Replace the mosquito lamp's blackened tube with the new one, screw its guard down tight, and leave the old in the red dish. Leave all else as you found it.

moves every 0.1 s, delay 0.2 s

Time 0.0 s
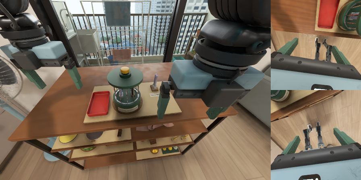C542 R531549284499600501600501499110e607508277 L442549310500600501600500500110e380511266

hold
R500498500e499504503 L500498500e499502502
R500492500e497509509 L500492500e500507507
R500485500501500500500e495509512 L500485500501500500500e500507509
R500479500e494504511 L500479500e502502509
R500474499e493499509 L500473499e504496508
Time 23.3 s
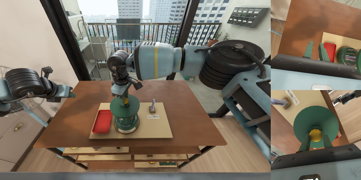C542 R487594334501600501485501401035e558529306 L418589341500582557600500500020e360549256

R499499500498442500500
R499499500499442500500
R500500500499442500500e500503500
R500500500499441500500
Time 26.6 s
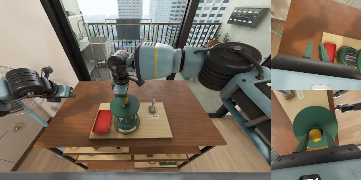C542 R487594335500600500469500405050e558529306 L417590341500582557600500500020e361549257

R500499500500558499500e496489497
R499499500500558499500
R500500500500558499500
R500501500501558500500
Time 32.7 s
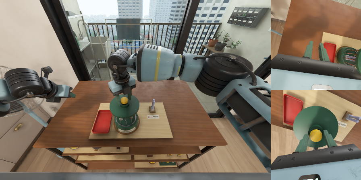C542 R487593334500600500593500536050e559536307 L417589340500582557600500500020e360548256

R500499500500558500500
R500500500500559500500e499492499
R500500500500558499500
R500500500500558499500
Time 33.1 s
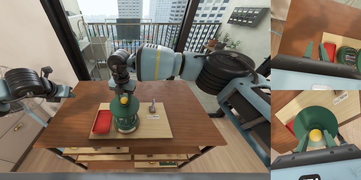C542 R487593334500600500588500452050e559534307 L417589340500582557600500500020e360548256

R500500500500558500500
R500500500500557500500
R500500500500558499500
R500500500500558499500
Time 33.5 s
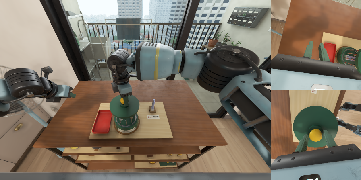C542 R487593334500600500519500402050e559531307 L417589340500582557600500500020e360548256

R500500500501558500500
R500500500501559500500e499489497
R500500500500557500500
R500499500500558499500
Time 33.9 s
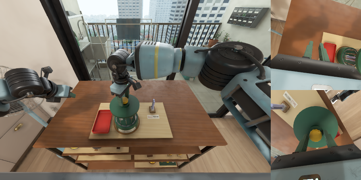C542 R487593334500600500437500422050e558528306 L417589341500582557600500500020e360548256

R500501500500558499500
R500500500500557500500
R500500500500558500500
R501500500500558499500e496488496
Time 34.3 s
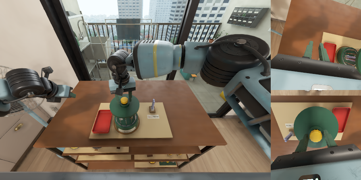C542 R487593335500600500400500498050e557525305 L417590341500582557600500500020e360549257

R500500500500558499500
R500500500500558500500
R500500500500558500500
R501500500500540499500
